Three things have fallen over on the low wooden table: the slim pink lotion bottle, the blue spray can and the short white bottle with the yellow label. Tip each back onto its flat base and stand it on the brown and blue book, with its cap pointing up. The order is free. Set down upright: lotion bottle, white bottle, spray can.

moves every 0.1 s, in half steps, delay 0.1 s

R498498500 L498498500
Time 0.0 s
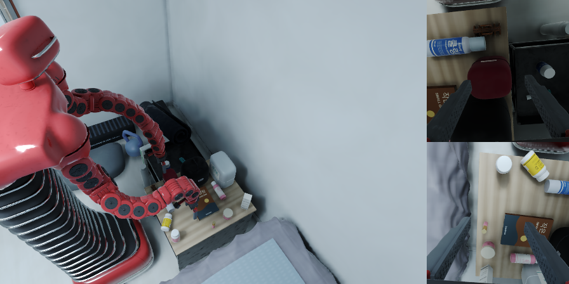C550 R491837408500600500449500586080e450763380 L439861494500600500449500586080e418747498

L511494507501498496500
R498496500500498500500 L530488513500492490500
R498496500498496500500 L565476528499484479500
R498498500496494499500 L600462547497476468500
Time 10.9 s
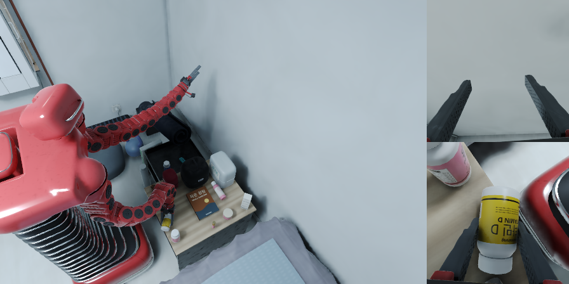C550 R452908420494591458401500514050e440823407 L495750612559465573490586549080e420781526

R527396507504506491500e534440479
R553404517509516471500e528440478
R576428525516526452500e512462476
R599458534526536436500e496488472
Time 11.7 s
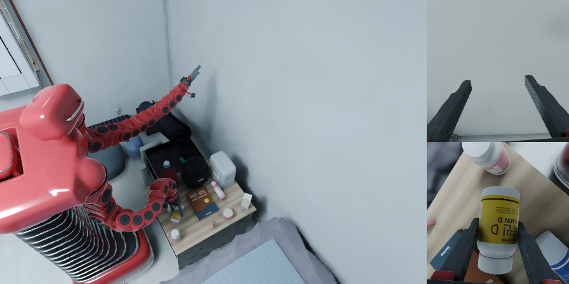C550 R476889429531592476419539544050e442816398 L495750612559465573490586549080e420781526

R645480556562536433500e484540480
R643478554566534434500e486540480
R640478551571532437500
R627476552576528440500
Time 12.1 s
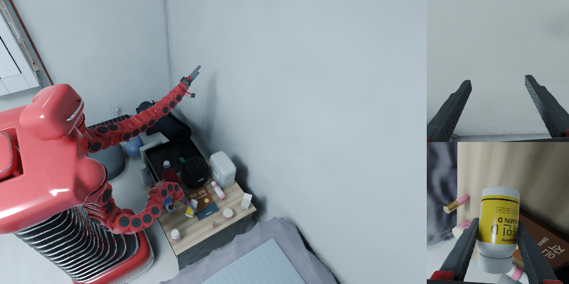C550 R496887437556582492444545570050e440821396 L495750612559465573490586549080e420781526

R618476547579524445500
R601482543578518449500
R586492535575512455500
R559516527558506467500
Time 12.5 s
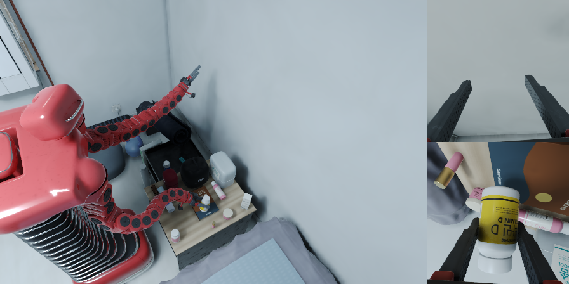C550 R517884445579560512469523592050e438829396 L495750612559465573490586549080e420781526

R535538519538500480500
R513546514
R502546507508498500500
R497530503
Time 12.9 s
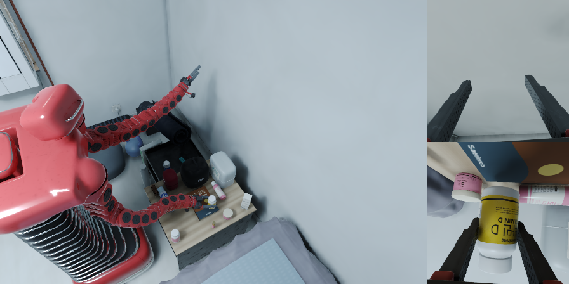C550 R526888449588541523474502597050e434837401 L495750612559465573490586549080e420781526

R498516501
hold
hold
hold
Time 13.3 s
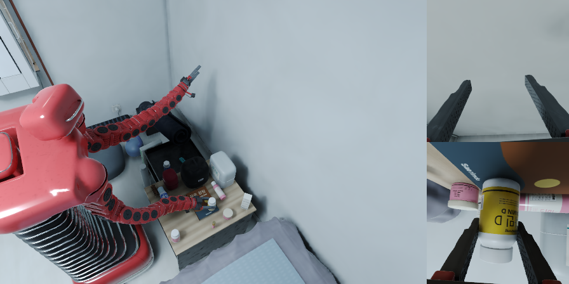C550 R526892450588542524473500596049e434838404 L495750612559465573490586549080e420781526

hold
R498500500
R498502500500500500515
R498504500
hold
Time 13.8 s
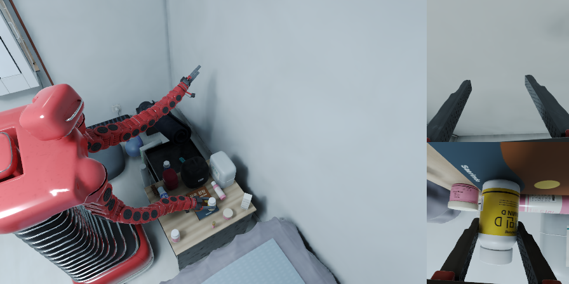C550 R526892450588542524473500596050e434838404 L494750612559465573490586549080e420781526

hold
hold
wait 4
R500494498
hold
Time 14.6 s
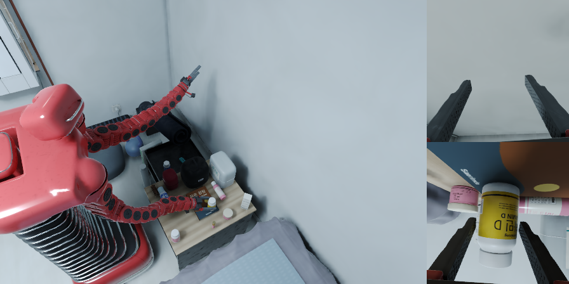C550 R526893450587542524473500596064e434838405 L495750612559465573490586549080e420781526

hold
R498496500
hold
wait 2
R485484494500500500516
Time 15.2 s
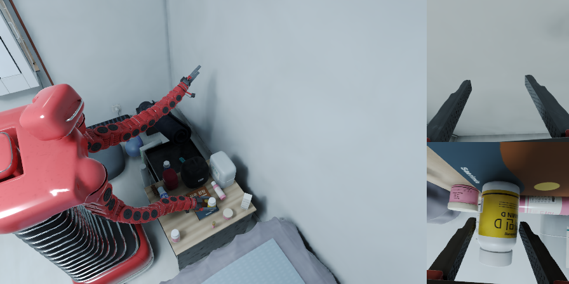C550 R526893450587542524473500596064e434838404 L495750612559465573490586549080e420781526

R467470490
R440456485e481494427
R417444486e474490420
R398446489503506505500e469484433
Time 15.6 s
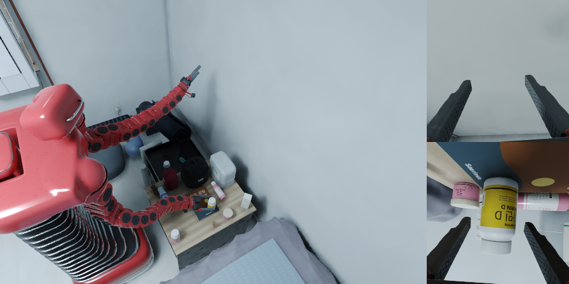C550 R520888448587543524474500596080e431838394 L495750612559465573490586549080e420781526

R385456499508516518500e463484466
R376472509515532532500
R373490520520546546500
R369500530521558550500
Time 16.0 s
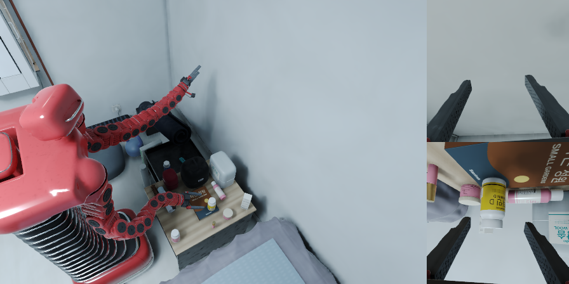C550 R504881447585549519481495598080e427836390 L495750612559465573490586549080e420781526

R363506537520564552500
R356506541518570552500
R350506540515574549500
R353504538511576546500
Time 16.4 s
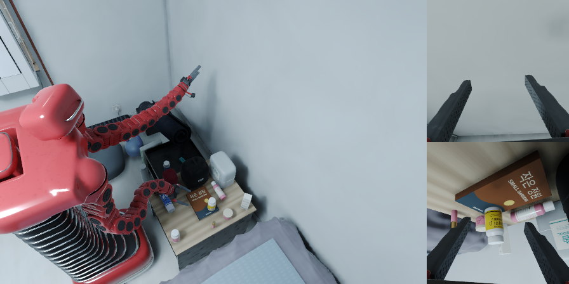C550 R482882453571570501517482597080e417835405 L494750612559465573490586549080e420781526

R360504534506578543500e445462649
R373506531503580540500e447454648
R385508525499580537500e455446643
R405514518496570532500e471444618
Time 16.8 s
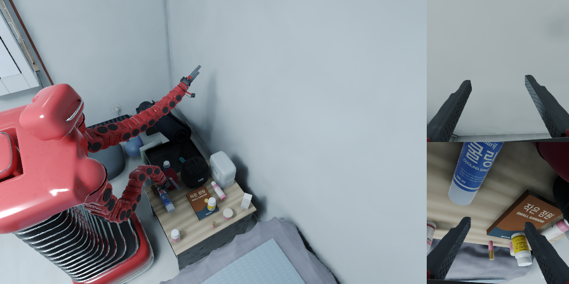C550 R458884458544587477564488575080e405828433 L495750612559465573490586549080e420781526

R430526508494554523500e492456584
R459534500496536516500e507474549
R479538493e512494519
R494530492501510504500e509500504
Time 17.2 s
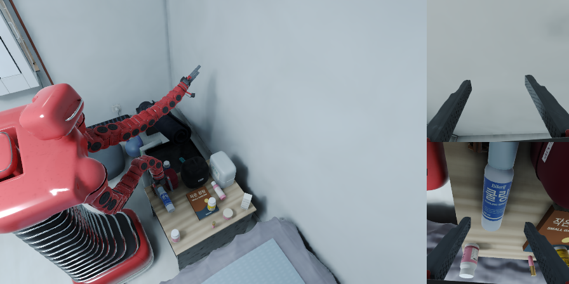C550 R447888460525590464584499554080e403823443 L494750613559465573490586549080e420781526

R497518495
R499508498
R500500498502500500500
hold
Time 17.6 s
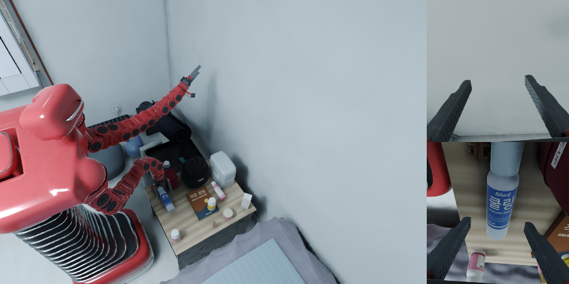C550 R446893459522590463586500551080e404823444 L495750612559465573490586549080e420781526

R500498498
hold
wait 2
R500500498
hold
